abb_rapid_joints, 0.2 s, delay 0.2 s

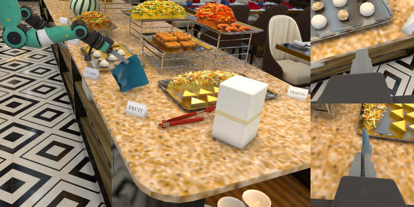R joints 10 -1 105 12 -53 -15, 452 -238 934, 79 3 -61, 4 -100 1, 4. L joints -10 -39 129 1 -45 -1, 238 154 901, 70 -13 -71, -19 -98 0, 0. Torso joints 526. Base. Camera 73 -1442 1359, 36 82 -45, 92 -38 5
T_ROB_R: MoveAbsJ [10.0,-1.2,105.0,12.0,-52.7,-15.3], vmax, fine, tool0;
T_ROB_R: g_MoveTo 3.9;
T_ROB_L: MoveAbsJ [-10.1,-39.1,129.3,0.8,-45.1,-1.3], vmax, fine, tool0;
T_ROB_L: g_MoveTo 0.0;
Set_torso [525.8];
Set_base [0.0,0.0,0.0];

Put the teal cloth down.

T_ROB_R: MoveAbsJ [0.9,6.3,84.1,7.5,-53.0,-12.1], vmax, fine, tool0;
T_ROB_R: g_MoveTo 6.1;
T_ROB_L: MoveAbsJ [-10.1,-39.1,129.3,0.9,-45.2,-1.4], vmax, fine, tool0;
T_ROB_L: g_MoveTo 0.3;
Set_base [0.1,0.0,0.0];
